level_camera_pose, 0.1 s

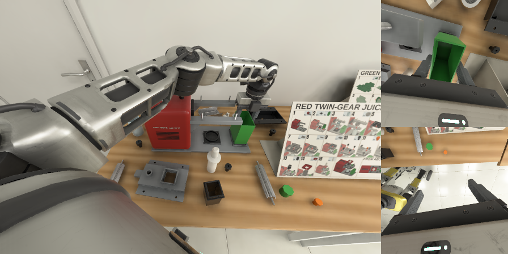R 432 154 55, 0 100 0, 99 0 15, 110. L 237 370 417, 0 100 0, 100 0 -2, 57. Base. Head 31 45. Camera 512, 0 71 71, 100 0 0
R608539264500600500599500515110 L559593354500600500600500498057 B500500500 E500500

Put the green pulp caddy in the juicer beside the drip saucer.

L559594354501600500600499497047 E500499
